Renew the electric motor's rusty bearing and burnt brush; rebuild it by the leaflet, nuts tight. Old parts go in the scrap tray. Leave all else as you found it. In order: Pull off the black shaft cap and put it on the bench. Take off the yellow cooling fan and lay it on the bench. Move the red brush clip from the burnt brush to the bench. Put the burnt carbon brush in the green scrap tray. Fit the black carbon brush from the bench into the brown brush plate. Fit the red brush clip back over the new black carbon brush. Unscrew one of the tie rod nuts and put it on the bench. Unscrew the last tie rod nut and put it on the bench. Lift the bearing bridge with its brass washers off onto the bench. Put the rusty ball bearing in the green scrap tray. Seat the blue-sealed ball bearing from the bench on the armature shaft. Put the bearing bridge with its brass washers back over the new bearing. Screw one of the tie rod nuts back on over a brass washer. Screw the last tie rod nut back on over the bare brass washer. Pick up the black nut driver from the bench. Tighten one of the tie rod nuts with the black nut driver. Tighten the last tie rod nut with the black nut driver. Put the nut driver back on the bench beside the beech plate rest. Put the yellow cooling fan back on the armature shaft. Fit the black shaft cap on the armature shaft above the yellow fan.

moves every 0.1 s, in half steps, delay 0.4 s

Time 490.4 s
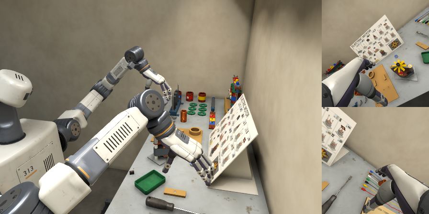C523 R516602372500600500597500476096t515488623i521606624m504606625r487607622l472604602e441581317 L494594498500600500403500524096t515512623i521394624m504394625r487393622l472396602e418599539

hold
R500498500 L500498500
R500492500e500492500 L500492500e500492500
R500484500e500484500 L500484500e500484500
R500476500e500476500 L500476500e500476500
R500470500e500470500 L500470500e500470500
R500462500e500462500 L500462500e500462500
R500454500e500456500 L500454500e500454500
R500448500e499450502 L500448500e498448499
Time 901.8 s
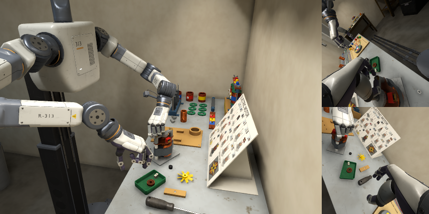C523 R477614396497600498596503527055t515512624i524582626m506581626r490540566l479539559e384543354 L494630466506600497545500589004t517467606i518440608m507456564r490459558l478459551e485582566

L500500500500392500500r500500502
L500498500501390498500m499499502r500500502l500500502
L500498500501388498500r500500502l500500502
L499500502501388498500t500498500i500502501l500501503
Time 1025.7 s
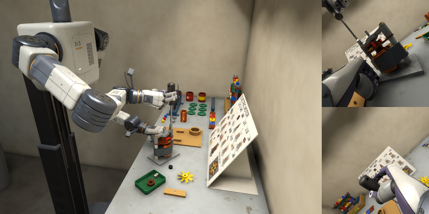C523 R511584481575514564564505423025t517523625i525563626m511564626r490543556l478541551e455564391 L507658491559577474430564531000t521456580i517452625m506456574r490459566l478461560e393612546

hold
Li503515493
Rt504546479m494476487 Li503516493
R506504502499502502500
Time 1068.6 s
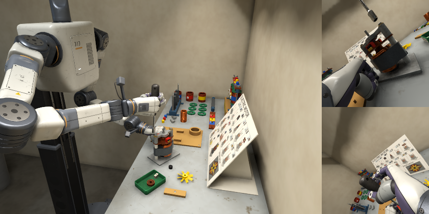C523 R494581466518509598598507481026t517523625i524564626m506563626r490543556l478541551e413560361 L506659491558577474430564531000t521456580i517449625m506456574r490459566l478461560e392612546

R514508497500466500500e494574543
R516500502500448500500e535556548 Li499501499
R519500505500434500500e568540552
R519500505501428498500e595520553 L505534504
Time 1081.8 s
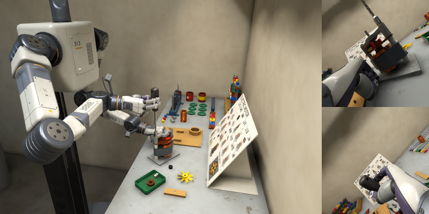C523 R493584465579509561561506421025t515524624i523564626m507564626r490543556l478541551e426580377 L506659491558577474430564531000t521456580i517449625m506456574r490459566l478461560e393612546

hold
R509506499501506503500
R506506500501510503500
R506506500499512502500
R506506500499514502500
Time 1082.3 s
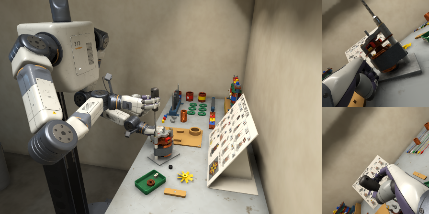C523 R493584465581509558557506418025t515524624i523564626m507564626r490543556l478541551e427581379 L506659491558577474430564531000t521456580i517449625m506456574r490459566l478461560e393612546

R506506500500514500500
R506506500500512500500
hold
hold
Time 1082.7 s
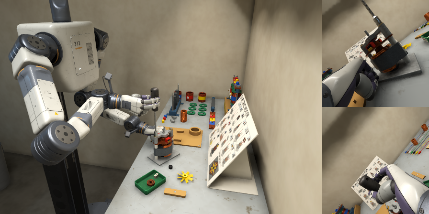C523 R493584465584510554553507416025t515524624i523564626m507564626r490543556l478541551e428584382 L506659491558577474430564531000t521456580i517449625m506456574r490459566l478461560e393612546

hold
R509506499499510502500
R508506501499518502500
R507506503499520502500e499538542
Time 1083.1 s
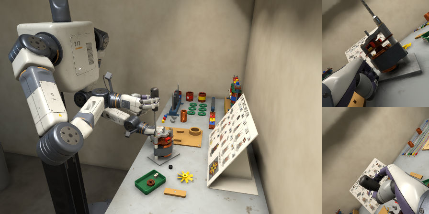C523 R493584465587509549549506413025t515524624i523564626m507564626r490543556l478541551e429586384 L506659491558577474430564531000t521456580i517449625m506456574r490459566l478461560e393612546

R506506502501520503500e491540541
R506506500502516501500
R506506500500512500500
R507506498499510502500e497516520
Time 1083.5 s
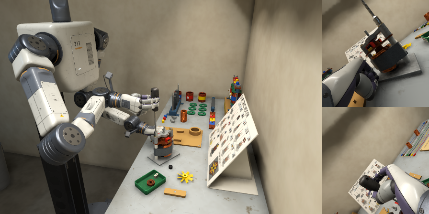C523 R493584465590509544543506410025t515524624i523564626m507564626r490543556l478541551e430590389 L506659491558577474430564531000t521456580i517449625m506456574r490459566l478461560e393612546

R507506498499508502500
R507506498499508502500
R507506498500510500500t505544480m498473484e497516520
R509502499500500500500e501500498
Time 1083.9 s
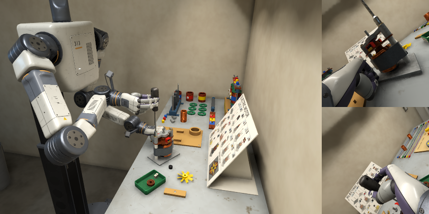C523 R493584465593509536536506407025t515524624i523564626m507564626r490543556l478541551e429594394 L506659491558577474430564531000t521456580i517449625m506456574r490459566l478461560e393612546

hold
hold
hold
R506504500
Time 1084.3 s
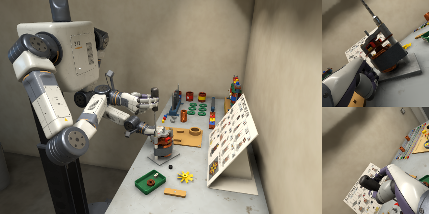C523 R492584465594509533532506406025t515524624i523564626m506565626r490543556l478541551e428595395 L506659491558577474430564531000t521456580i517449625m506456574r490459566l478461560e393612546

R506504500501500503500t505542482i498478492m500474485
R510504497501490503500t504538485i498481493m500476486e484498485 L505534504
R512502496500482504500t503534488i498483494m500478488e470492467 Li501504498
R512496496499484502500t503532489i497484495m500479489e474492473
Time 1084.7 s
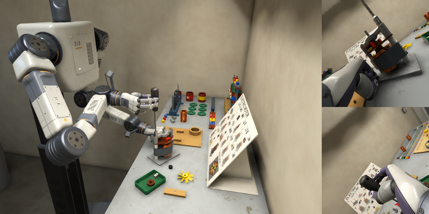C523 R493584465593509535535506406025t515524624i523564626m505564626r490543556l478541551e428594394 L506659491558577474430564531000t521456580i517449625m506456574r490459566l478461560e393612546

R509492499499492502500t502531490i498486496m500480490
R510486502t502531490i498488496m499481490
R508482501t502530491m498482491 Li500503499
Rt502530491i498489496m497483491
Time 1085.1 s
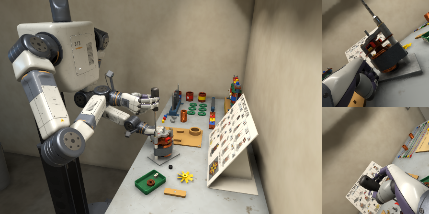C523 R493584465590511543542507410026t515523625i524563626m506564626r490543556l478541551e424593390 L506659491558577474430564531000t521456580i517450625m506456574r490459566l478461560e393612546

R507498498t502529491m498483492 Li500502499
Ri499490497
hold
hold
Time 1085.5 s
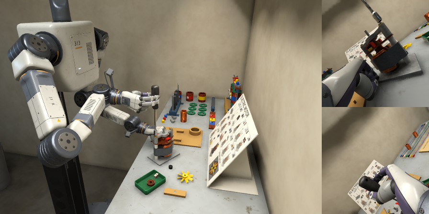C523 R493581465589511544544506410026t515522625i524562626m507563625r490543556l478541551e425593390 L506659491558577474430564531000t521456580i517450625m506456574r490459566l478461560e393612546

R508502501e512492496
Re533474491
Re550458487
Re556450487
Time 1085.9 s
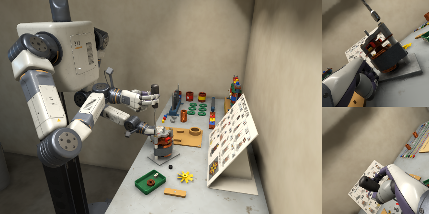C523 R493581465589511544544506410026t515522625i524562626m508563625r490543556l478541551e425593390 L506659491558577474430564531000t521456580i517450625m506456574r490459566l478461560e393612546

Re557448492
Rt503528492m497484492e555448495
Re554446499
Re552446503
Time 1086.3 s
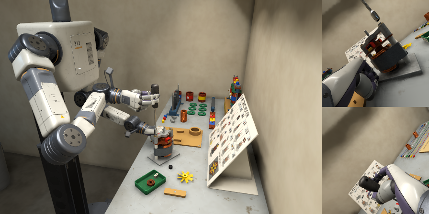C523 R493581465589511544544506410026t515522625i525562626m508563625r490543556l478541551e434585388 L506659491558577474430564531000t521456580i517450625m506456574r490459566l478461560e393612546

R510498497m499484493e542450501 L505526508i500502499
R515492495499498502500i498490497m500485493e526458493 L507512515
R527494485498490506500e503454469 L511490521
R542506473493480512500e478440438 L511464528502500505500
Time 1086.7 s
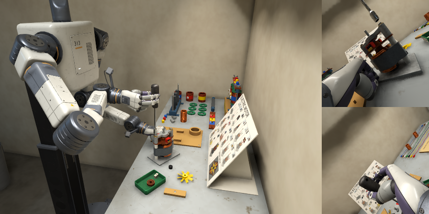C523 R493581465589511544544506410026t516522625i524563626m506563625r490543556l478541551e445575387 L506659491558577474430564531000t521456580i517450625m506456574r490459566l478461560e393612546

R557516464489470517500e460420419 L512434537505504510500i500499500
R562520460484460520500e448406416 L509410548510510519500i500499500
R556520466485462518500e455416434 L508418548511514521500
R539516483488472515500e476438463 L505448538509512521500
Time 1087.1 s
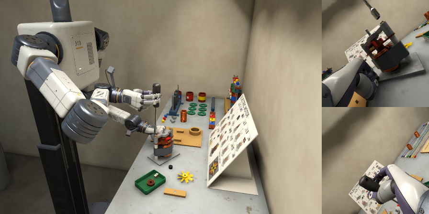C523 R497580464587513548548506412026t516522625i524563626m507563625r490543556l478541551e446565382 L508657493556579475428562532000t521456580i517453624m506456574r490459566l478461560e393612550

R524512498492478510500e517414494 L506472530508510518500i500499500
R520510499493480508500e547372516 L506476528509508516500
R520508493491482507500e557354537 L505476527510508514500i500499500
R519510488491486507500t501528491e540382535 L503476527509508516500
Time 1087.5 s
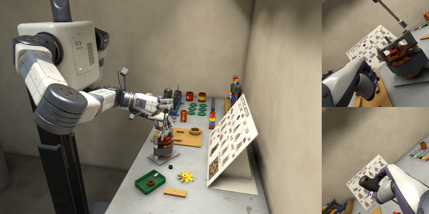C523 R508584457570528565567506426026t516522625i524563626m507563625r490543556l478541551e438549369 L509642502545586477424551540000t521456580i518455624m506456574r490459566l478461560e402611571

R521508491491484507500 L505476527509510516500i500499500
R526518493483472511500 L508466541515514523500
R536526495475456516500 L511452560522520532500
R533536498468446516500 L514446570525522535500i500499500
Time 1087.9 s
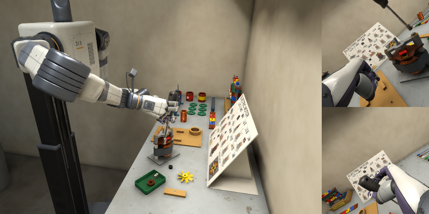C523 R511587457559535572576506435026t517522625i524563626m507563625r490543556l478541551e447524374 L509637508534592480421539548000t521457580i518455623m506456574r490459566l478461560e411608582

R525540501465442514500 L512450569524520533500
R509542504464444510500 L508456559519516524500
R496544499463444507500 L505464549515512516500
R483548494464444504500 L503482531509506510500
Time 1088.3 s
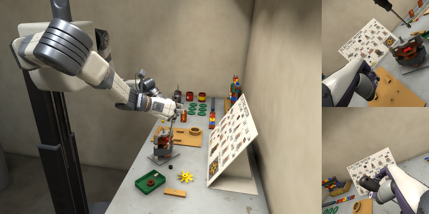C523 R516591456538549578588505453026t516522625i524563626m507563625r490543556l478541551e447516375 L510629518515598489422518560000t521457580i518455623m506456574r490459566l478461560e430599597

R476550489463444501500 L501502515
R469554480463444497500 L500510504
R466556472464442493500t500528492m498485493
R459560461466444489500 L500502500500502500500
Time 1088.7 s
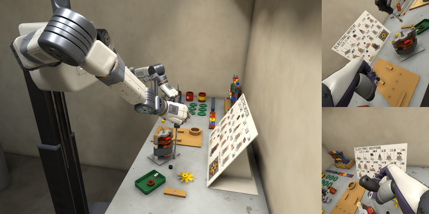C523 R517601456504570571600504491026t516522625i524563626m507563625r490543556l478541551e449515377 L511621530499600501427498569000t521457580i518456623m506456574r490459566l478461560e440589605

R455564449467444485500
R454564435468444482500 L499500497500500500500
R456566424471446480500e459556467
R462566415474448477500e453554467
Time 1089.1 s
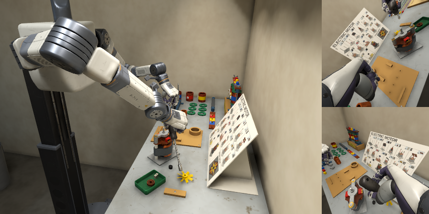C523 R510613450482586548595503530026t516522625i524563626m506563625r490543556l478541551e448522374 L511622531498600501427497569000t521457580i518456623m506456574r490459566l478461560e440589606

R468566411477450476500e446556467
R476562405481454478500e448560474
R483562404483458478500e450556479
R493558405487464478500e462550488
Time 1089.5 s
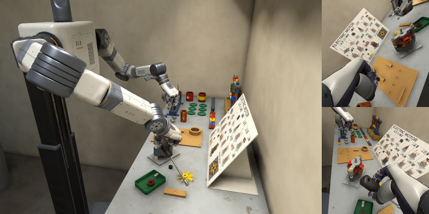C523 R500627435480596520577502563026t515522625i524563626m505563625r490543556l478541551e439534367 L511622531497600501428497569000t521457580i518456623m506456574r490459566l478461560e440590606

R497558413490468481500
R502552426493474485500
R504550439494480487500
R504548461495486490500
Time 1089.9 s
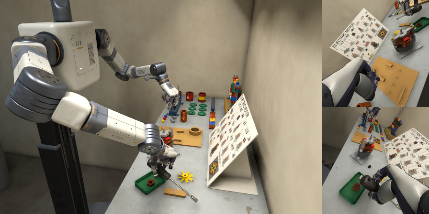C523 R496640416492600503554502584026t515522625i524563626m505563625r490543556l478541551e429546363 L511622531498600501428497569000t521457580i518456623m506456574r490459566l478461560e440590606

R503546480
R500540494499496497500
R501530498
R500516500
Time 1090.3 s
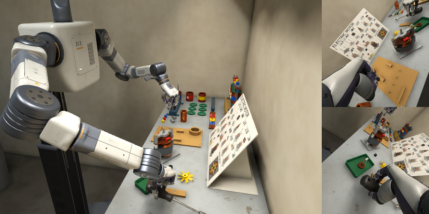C523 R497651401502600498540501592026t515522625i524563626m505563625r490543556l478541551e426555364 L511622531497600501428497569000t521457580i518456623m506456574r490459566l478461560e440590605

R500506500
Rt502528492i498489497m500486495
hold
hold
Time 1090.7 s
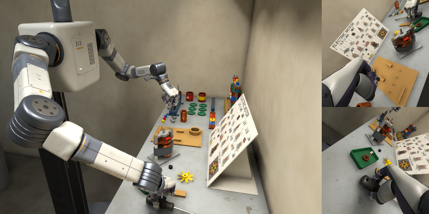C523 R497658399504600498537500593026t515522625i524563626m505563625r490543556l478541551e427559366 L511622531497600501428497569000t521457580i518456623m506456574r490459566l478461560e440590605

Rt501517496i499493498m500491496
Rt500503499i500499499m500498499
Rt500498500i500502500m500502500
Rt500496500i500504500m500504500
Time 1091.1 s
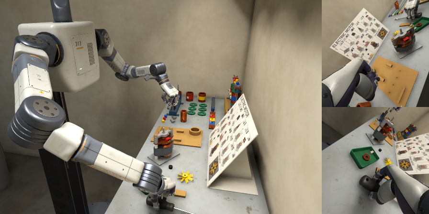C523 R497658399504600498537501593026t515522625i523563626m506563625r490543556l478541551e427559366 L511622531497600501428497569000t521457580i518456623m506456574r490459566l478461560e440590605

Rt500494500i500511500m500509500r500499501l500499501
Rt500489500i500516499m500516500r500499502l500499504
R500500500t500495500i500512499m500512500r500498506l500499503
Rt500499500i500506499r500499504l501499506
Ri500501500r500499507
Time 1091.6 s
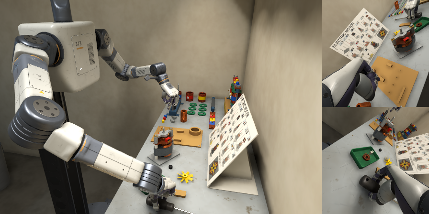C523 R497658399504600498537501593033t515519625i524566626m506566625r490543556l478541551e427560366 L511622531497600501428497569000t521457580i518456623m506456574r490459566l478461560e440590605

Rr500499505l501499504
R500496500i500499500l500500502
R500488500l500500501
R500480500r500500501
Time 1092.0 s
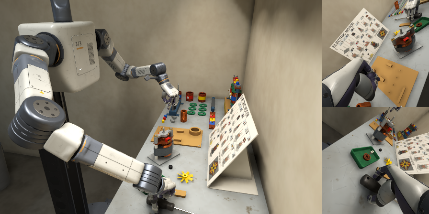C523 R497659399504600498537501593052t515513625i524580625m506579625r490541561l478540556e427560366 L511622531497600501428497569000t521457580i518456623m506456574r490459566l478461560e440590605

R500474500e501476492
R500474500e503474493
R503476499e500480494
R500484500e493494495
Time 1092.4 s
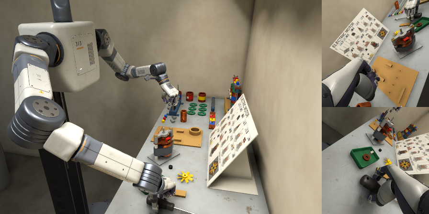C523 R497657399504600498537501593051t515514625i524579625m506580625r490540565l478539559e427558365 L511622531497600501428497569000t521457580i518456623m506456574r490459566l478461560e440590605

R500492500e499496497
Re498498499 L500500500
hold
hold
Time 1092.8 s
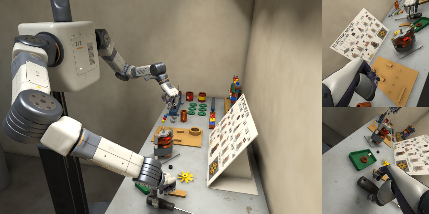C523 R497652399504600498537501593051t515514625i524579625m506580625r490540566l478539559e426554364 L511622531497600501428497569000t521457580i518456623m506456574r490459566l478461560e440589605

hold
hold
R498500499
R496498500
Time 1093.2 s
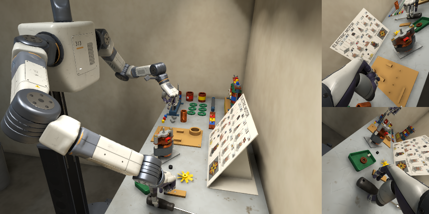C523 R497651399504600498537501593051t515514625i524579625m506580625r490540566l478539559e426554364 L511622531497600501428497569000t521457580i518456623m506456574r490459566l478461560e440589605

R494496500
hold
hold
R500500500
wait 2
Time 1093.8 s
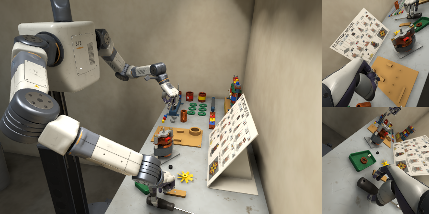C523 R497651399504600498537501593051t515514625i524579625m506580625r490540566l478539559e425554363 L511622531497600501428497569000t521457580i518456623m506456574r490459566l478461560e440589605

Ri500502501m500499500
Rt500494501i498509502m500488495
Rt500484501i495518501m499474479
Rt501478499i494521498m500469461
Rt501481497i494516496m501477461
Rm501490472
hold
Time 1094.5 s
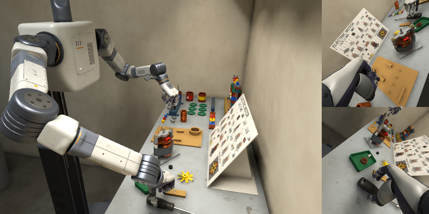C523 R496651399504600498537501593054t514510625i523586627m506572622r490540566l478539559e425554363 L511622531497600501428497569000t521457580i518456623m506456574r490459566l478461560e440589605

Ri499501500m500499494
Rm500500498
hold
hold
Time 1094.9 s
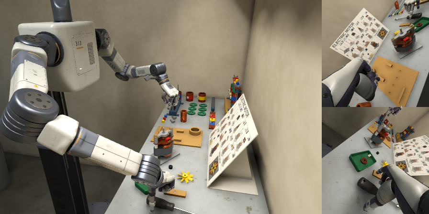C523 R496651399504600498537501593071t515489623i516605624m506543578r490540566l478539559e425554363 L511622531497600501428497569000t521457580i518456623m506456574r490459566l478461560e440589605

hold
hold
Re487518499
Re477530500
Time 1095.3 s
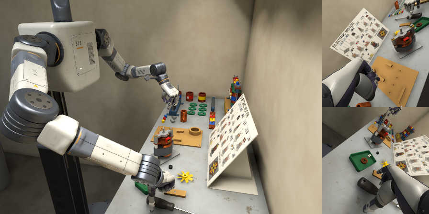C523 R496651399504600498537501593072t515488623i515605624m506543575r490540566l478539559e425554363 L511622531497600501428497569000t521457580i518456623m506456574r490459566l478461560e440589605

Re474536501
Re477534504
Re474534505
Re478534507
Re480536507
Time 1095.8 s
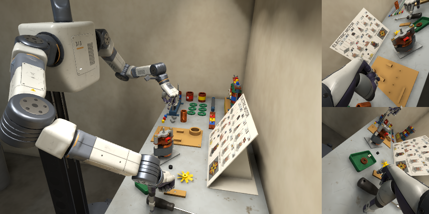C523 R497651399504600498537501593072t515488623i515605624m506543575r490540566l478539559e422558363 L511622531497600501428497569000t521457580i518456623m506456574r490459566l478461560e440590606

Re479536509
Re480538514
Re484538515
Re483540517
